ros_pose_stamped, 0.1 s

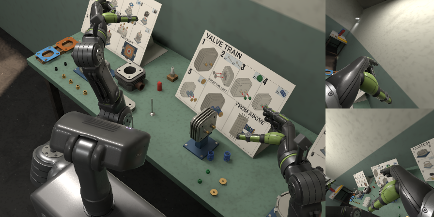R 424 -142 401, 3 97 -22, 100 -3 0, 96, tips 15 -12 123, 21 106 124, 4 106 125, -13 107 122, -28 104 102. L 480 374 506, 99 -10 -10, -12 -95 -29, 72, tips 15 12 123, 15 -105 124, 6 -44 75, -9 -40 66, -21 -39 60. Base. Camera -231 -403 1127, 53 46 -71, 65 -76 0
right_pose: {position: {x: 0.4239, y: -0.1420, z: 0.4008}, orientation: {x: -0.563, y: -0.543, z: -0.446, w: 0.435}}
right_gripper: {position: 0.0960}
right_thumb: {thumb_x: 0.0149, thumb_y: -0.0120, thumb_z: 0.1231}
right_index: {index_x: 0.0211, index_y: 0.1057, index_z: 0.1242}
right_middle: {middle_x: 0.0039, middle_y: 0.1063, middle_z: 0.1253}
right_ring: {ring_x: -0.0126, ring_y: 0.1067, ring_z: 0.1216}
right_little: {little_x: -0.0282, little_y: 0.1044, little_z: 0.1022}
left_pose: {position: {x: 0.4805, y: 0.3740, z: 0.5059}, orientation: {x: -0.727, y: 0.145, z: -0.668, w: 0.064}}
left_gripper: {position: 0.0718}
left_thumb: {thumb_x: 0.0151, thumb_y: 0.0123, thumb_z: 0.1230}
left_index: {index_x: 0.0150, index_y: -0.1054, index_z: 0.1237}
left_middle: {middle_x: 0.0060, middle_y: -0.0435, middle_z: 0.0747}
left_ring: {ring_x: -0.0095, ring_y: -0.0398, ring_z: 0.0664}
left_little: {little_x: -0.0210, little_y: -0.0393, little_z: 0.0599}
base: {forward: 0.0000, left: 0.0000, turn_left: 0.000}

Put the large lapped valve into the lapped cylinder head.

right_pose: {position: {x: 0.4239, y: -0.1421, z: 0.4008}, orientation: {x: -0.563, y: -0.543, z: -0.446, w: 0.435}}
left_pose: {position: {x: 0.4808, y: 0.3742, z: 0.4993}, orientation: {x: -0.729, y: 0.147, z: -0.666, w: 0.062}}
left_gripper: {position: 0.0692}
left_thumb: {thumb_x: 0.0150, thumb_y: 0.0091, thumb_z: 0.1240}
left_index: {index_x: 0.0150, index_y: -0.0995, index_z: 0.1249}
left_middle: {middle_x: 0.0063, middle_y: -0.0443, middle_z: 0.0752}
left_little: {little_x: -0.0215, little_y: -0.0392, little_z: 0.0602}
base: {forward: -0.0001, left: 0.0000, turn_left: 0.000}
